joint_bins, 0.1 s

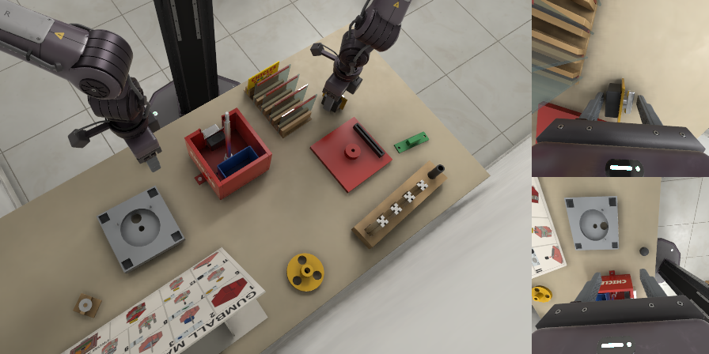R joints 103 32 -116 107 -68 5 49, 441 -119 1001, 0 1 -100, -91 -42 0, 69. L joints 75 81 -126 114 -42 -20 -23, 274 367 826, 0 -1 -100, -69 73 -1, 60. Torso joints 837. Base. Camera 816 9 1783, -34 13 -93, 18 98 7

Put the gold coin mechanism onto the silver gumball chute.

128 128 128 128 128 128 128 161 128 128 128 128 128 128 128 47 128 128 128 128
